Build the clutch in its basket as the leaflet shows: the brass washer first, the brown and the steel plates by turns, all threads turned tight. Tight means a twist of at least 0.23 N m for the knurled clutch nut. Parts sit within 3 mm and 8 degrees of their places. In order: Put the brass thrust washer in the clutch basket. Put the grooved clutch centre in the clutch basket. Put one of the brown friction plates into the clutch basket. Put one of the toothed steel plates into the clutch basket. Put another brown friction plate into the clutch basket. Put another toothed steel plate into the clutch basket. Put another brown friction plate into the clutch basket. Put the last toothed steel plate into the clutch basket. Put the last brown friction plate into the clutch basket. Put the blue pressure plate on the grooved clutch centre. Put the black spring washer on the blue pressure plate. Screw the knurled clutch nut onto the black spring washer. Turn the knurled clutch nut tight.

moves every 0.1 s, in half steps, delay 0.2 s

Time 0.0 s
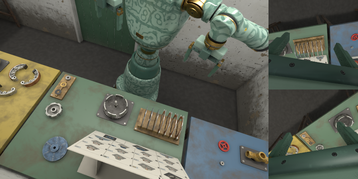C557 R483613406501600500577499436110e443559466 L580627361500600500577500436110e644601382

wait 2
L500502500500504500500
L499506498499510502500
L499510496498516501500
L497512495498524501500
R501498502 L495516494497532503500e498518501
L492522493497538503500e496530499
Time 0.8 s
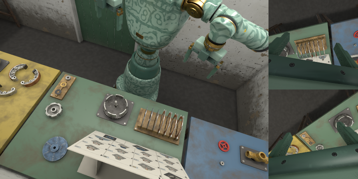C557 R483613406501600500577499436110e443559466 L580629360499600499568500427110e644602382

L488526490494544505500
L484528489494552505500
L478530491493558504500e492530498
L469530491491564503500e484536491
L461530490488572505500e482540490
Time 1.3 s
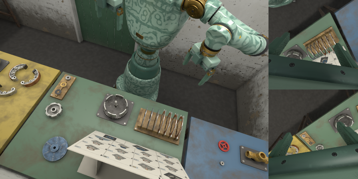C557 R483613406501600500576499436110e443559466 L576636358494600496532498405110e643609382

L455532491486576504500
L448530491484580504500e471540485
L440526492480586503500e465534479
L432520496479590502500e461528476
L428516497475590499500e457526475
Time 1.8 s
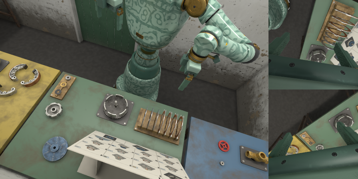C557 R483613406501600500577499436110e443559466 L564644355487599489462485409110e636618378

L425510499471590498500e454520474
L422506502470592497500e452514473
L424502504468588495500e452510473
L428496504465584492500e456500472
L432494505465580490500e458494473
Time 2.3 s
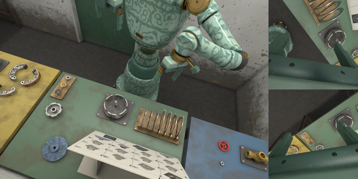C557 R483613406501600500577499436110e443559466 L545647355479595479408473471110e623623371

L438490506465576490500e459492477
L443490508467568490500e462490480
L452490507470560489500e468488482
L458490506474550490500e471486485
L467490507478542491500e479484487
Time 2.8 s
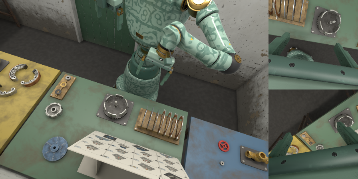C557 R483613406501600500577499436110e443559466 L529645356472590467410486540110e612620364

L475490505481534492500e482490490
L482492505487524494500e485496494
L489496503492512498500e490496497
L496498501496504499500
hold
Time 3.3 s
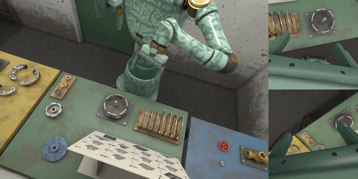C557 R483613406501600500577499436110e443559466 L523644357468587462423500564110e607618362

hold
hold
B502499508
B506498522
B510497538
B514496551
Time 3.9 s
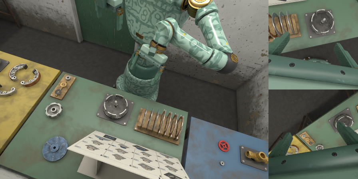C557 R484613405501600500578499437110e443559463 L524643356469587461423500563110e610618363

B517495562
B518495568
B518495570
B518495567
B516496560
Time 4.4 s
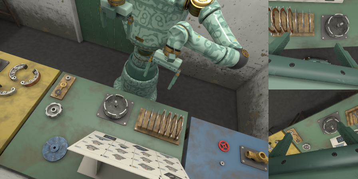C557 R495613388501600500589499454110e443559434 L545644349477587456411500546110e628618374

B513496548
B509497533
B504499516
hold
hold
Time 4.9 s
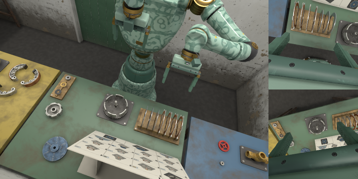C557 R507613375501600501596500471110e447559415 L563644346485587452404500529110e639618384

hold
R498500499
hold
hold
R487510502 L496512493
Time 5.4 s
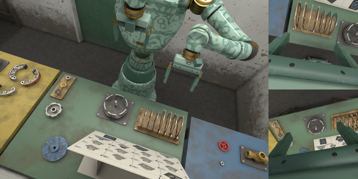C557 R508613375501600501596499471110e447559416 L563644346486587452404500529110e639618384

R468524501500500500460 L491528481500500500460
R439546501500500500460 L482552463500500500460
R416564500500500500460 L475570451499500502460
R401576502 L472576448499500502460
R396580500500500500461 L476568453498500501464
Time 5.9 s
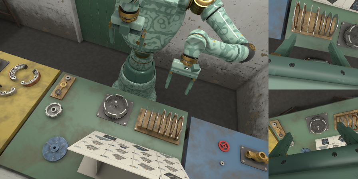C557 R499620376501600500596499471109e437564418 L561652340486587453404500529056e635625384

R395580502 L483548466
R397580503 L489528480
R397580503 L497512491500500500500
R398580501
R396580500499500502500
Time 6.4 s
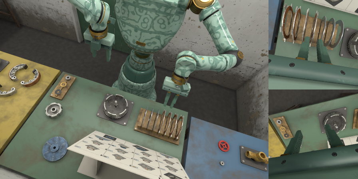C557 R471641375501600500596499471056e419576428 L556665331485587452404500529019e630631384

R396580500
R398580501
R396580500
R398580501
R402580500
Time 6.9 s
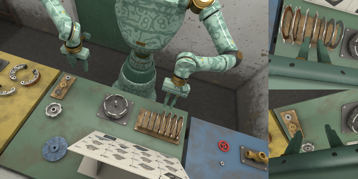C557 R444663376501600500596499471056e409588437 L556665331485587452404500529019e630631384

R418576501
R437570500
R463554499
R482534499
R494514498499500502500
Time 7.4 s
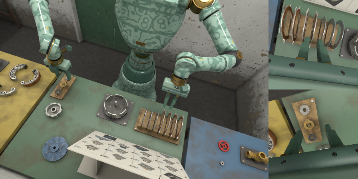C557 R422683376501600500596499470056e407599440 L556665331485587452404500529019e630631384

hold
hold
hold
hold
R502498501
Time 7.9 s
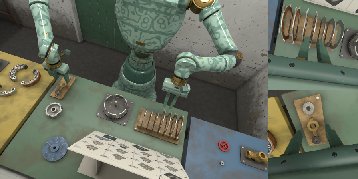C557 R420687376500600500596500470056e407600439 L556665331485587452404500529019e630631384

hold
R502498501
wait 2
R499508498
R497520497
R495536496
R494546498
R498540499
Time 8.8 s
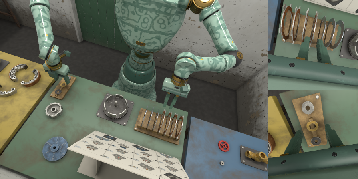C557 R420691375500600500596500470056e408602438 L556665331485587452404500529019e630631384

R500526500498500501473
R500512500
R499504502500500500500
hold
R499500502
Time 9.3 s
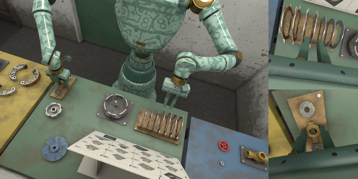C557 R420697375500600500596500470033e409606437 L556665331485587452404500529019e630631384

R499488502500500500495
R502472501
R512450495
R528438490
R559444476
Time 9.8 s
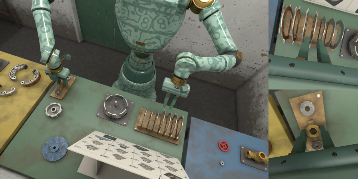C557 R420691374500600500596500470033e408602437 L556665331485587452404500529019e630631384

R588458464
R609470455
R621476452
R626478450
R626478450
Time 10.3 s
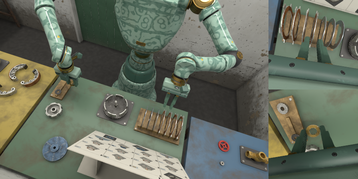C557 R444681365500600500596500470033e417598426 L556665331485587452404500529019e630631384

R626480448498500499500
R626480450
R626480450
R619482452
R602492459
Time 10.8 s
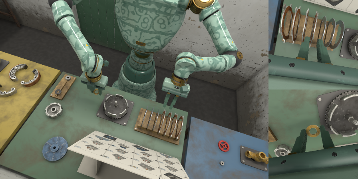C557 R477676351500600500595500470033e439598408 L556665331485587452404500529019e630631384

R580504470
R547510481
R522510490
R506508495
L499500502
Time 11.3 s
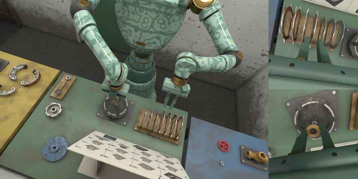C557 R495676343500600500595500470033e457601402 L556665331485587452404500529019e630631384

hold
R499498502
hold
R500500500
R500508500
R499518502
R498532501
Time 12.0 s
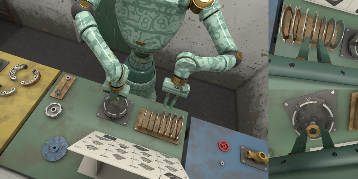C557 R495677343500600500595500470033e458601402 L556665331485587452404500529019e630631384

R499544502
R500548500
R500544500
R500538500
R499534502
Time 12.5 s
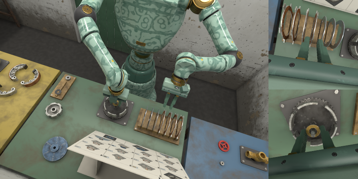C557 R495687343500600500595500470033e460608402 L556665331485587452404500529019e630631384

R499524502
R500514500
R502506501
hold
hold
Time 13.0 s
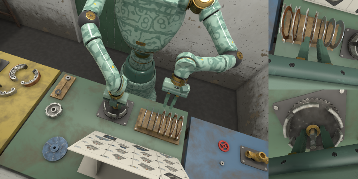C557 R495694343500600500595500470033e462612402 L556665331485587452404500529019e630631384

R501502502500500500517
hold
hold
hold
R501500502
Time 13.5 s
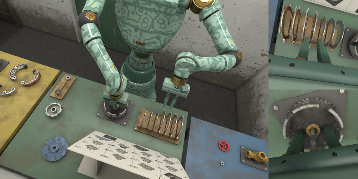C557 R495694343500600499595500470050e462612402 L556665331485587452404500529019e630632384

R501488502
R502472501
R498442499500502500500
R494420500500506500500
R477414499498522501500
R459420496496542501500
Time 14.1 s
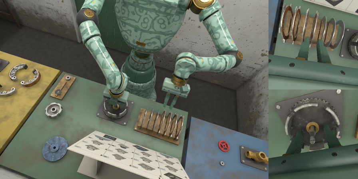C557 R495686343500600499595500469050e458605402 L556665331485587452404500529019e630631384

R437430494494568498500
R419440492492588498540
R409446492490598497540
R405446490489600495534
R404452492488602492500
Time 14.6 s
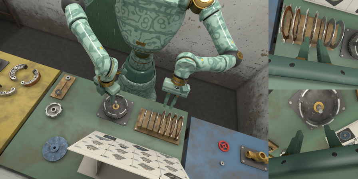C557 R480667342499600494565496424083e443594406 L556665331485587452404500529019e630631384

R404462492488602492500
R407482491486602490500
R409502490487602488500
R411528492488602486500
R413546491486600485500
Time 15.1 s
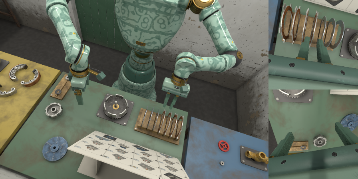C557 R455658339497599485477485404102e429592415 L556665331485587452404500529019e630631384

R413558491484600483500
R415562491485598481500
R414564493485598479500
R419564492483594478500
R431562494486578483500
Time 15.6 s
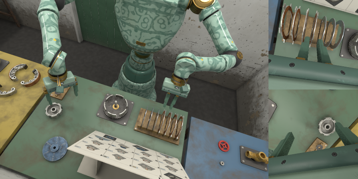C557 R432672337496597477408487463102e423605420 L556665331485587452404500529019e630631384

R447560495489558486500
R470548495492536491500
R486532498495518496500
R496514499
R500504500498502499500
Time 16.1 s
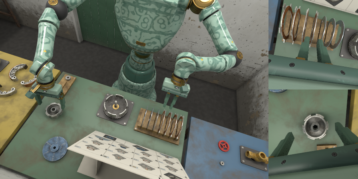C557 R417686336494596471402499518102e424615421 L556665331485587452404500529019e630631384

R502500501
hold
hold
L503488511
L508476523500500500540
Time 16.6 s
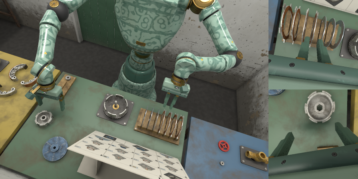C557 R417688336494595471402500520102e424615421 L556665331485587452404500529019e630631384

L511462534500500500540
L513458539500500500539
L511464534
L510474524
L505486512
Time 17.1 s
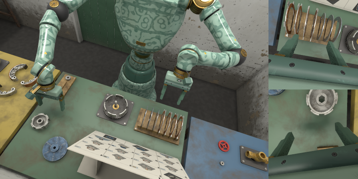C557 R417688336494595471402500520102e424615421 L558658338485586452404500529070e634627384

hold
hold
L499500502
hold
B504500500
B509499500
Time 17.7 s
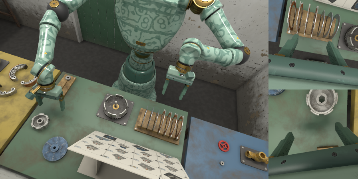C557 R417688336494595471402500520102e424615421 L559655340485587452404500529070e635626384

B514499500
B515499501
B512500501
hold
hold
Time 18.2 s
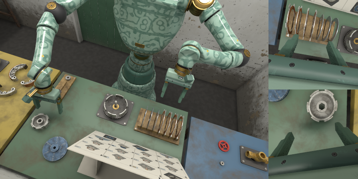C557 R415688330494595471402500520102e422615415 L557656335485587453404500529070e633626379

hold
hold
hold
hold
hold
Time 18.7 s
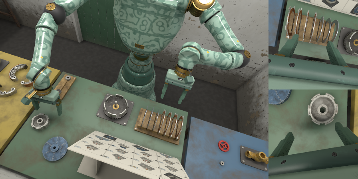C557 R415688329494595471402500520102e422615415 L557655334485587452404500529070e633626378

R493494494493504502500 L499510498
R482492484486508504500 L498522493500500500460
R471488472477514508500 L497534489500500500460
R463486464470520510500 L495538488500500500460
R465494464469518507500 L497534491
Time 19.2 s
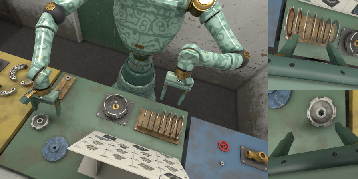C557 R412687327490593465403499524102e421615416 L557659333485587452404500529070e632628379

R469504470473514507500 L498524493
R479510481482510505500 L499512496
R490510491 L500504500498500499464
R497506497496502501500
hold
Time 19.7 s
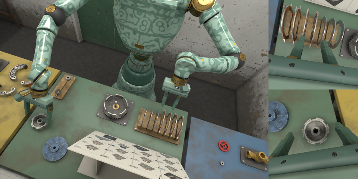C557 R405687320479583448407500537102e422619417 L556665331485587452404500529019e631631380

hold
hold
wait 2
L502496501
hold
L500498500
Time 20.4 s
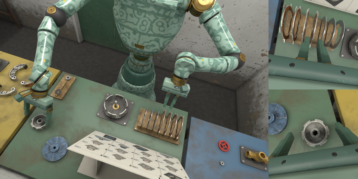C557 R404688320479582447407500537102e422620417 L556665331486586452404500529019e632631380

hold
hold
R499508502
R499518502
R500534500
R500544500
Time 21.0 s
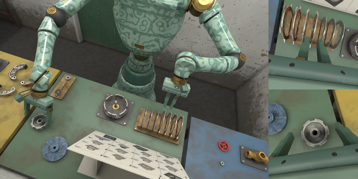C557 R404690320479582447407500537102e422621417 L556665331486586452404500529019e631631380

R500542500500502500500
R500526500500502500473
R502512501
R499502502
hold
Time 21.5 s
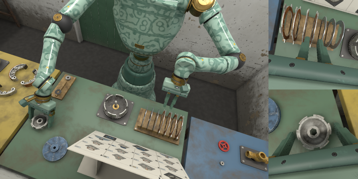C557 R404698320478582448408500538079e428626415 L556665331486586452404500529019e631631380

R500498500
R500488500500500500495
R502474501
R508452502500498500500
R519438508500496500500
R546438514500490500500
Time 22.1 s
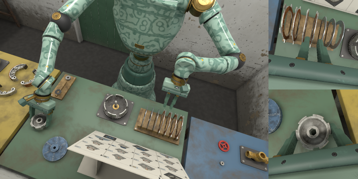C557 R405693320479582448407500538079e424623416 L556665331486586452404500529019e631631380

R573450520502484499500
R598462527502480499500
R616468530502476499500
R624472533502474499500
R626472533502474499500
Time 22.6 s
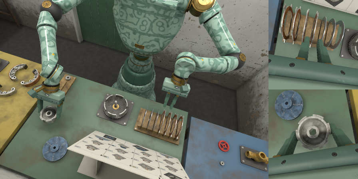C557 R425681325486583446403499524079e416615422 L556665331486586452404500529019e632631380

R623474535501474498500
R626472533501474498500e505482489
R626472533500474500500e514484481
R626474533500474500500e519488477
R622476532499474498500e523492473
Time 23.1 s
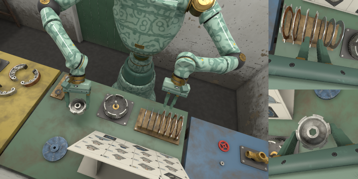C557 R457675333499583445400499501079e416611420 L556665331486586452404500529019e631630380

R616478532498476499500
R594488526498480499500
R573498520498484499500
R544508513
R521508506498496499500
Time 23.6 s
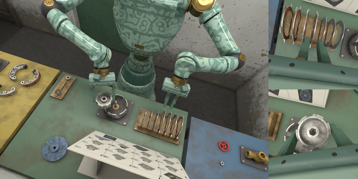C557 R484671340510583445402499482079e423611413 L556665331486586452404500529019e631631380

R508504502
R503500503
hold
hold
hold
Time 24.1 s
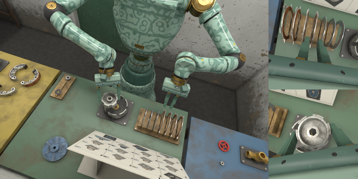C557 R487673341511582444402500480079e424612413 L556665331486586452404500529019e631631380

hold
R498498501
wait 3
R507498504
R517500505
R531506509500498500500
R538512511
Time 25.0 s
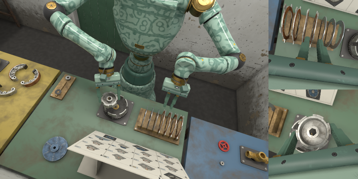C557 R488673341511582444402500480079e424612412 L556665331486586452404500529019e631631380

R532524512
R517536505
R506540502
R501540502
R501534502
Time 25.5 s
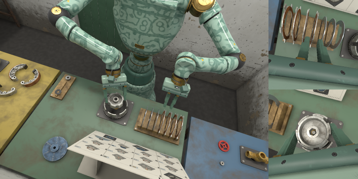C557 R495679343511583445402499479079e429618410 L556665331486586452404500529019e631631380

R501530502e506514502
R501528502e506512502
R501526502e506514502
R501518502
R501510502
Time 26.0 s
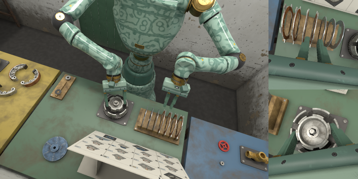C557 R495689343511582445402499479079e431622411 L556665331486586452404500529019e631631380

hold
R501502502
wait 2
L499506498
L498516493
L496528486
